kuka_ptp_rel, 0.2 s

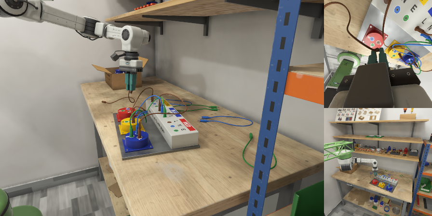R joints -42 76 98 95 -82 -83 -96, 770 -85 150, -9 -8 -99, 68 -74 0, 11. Torso joints 602. Base. Camera 647 -1038 387, 26 91 -33, 96 -27 -1

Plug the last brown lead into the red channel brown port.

PTP_REL {A1 9.88, A2 4.36, A3 -0.18, A4 -0.84, A5 4.68, A6 -0.80, A7 0.72}
GRIP(0.0)
SET_torso({t1 -0.8})
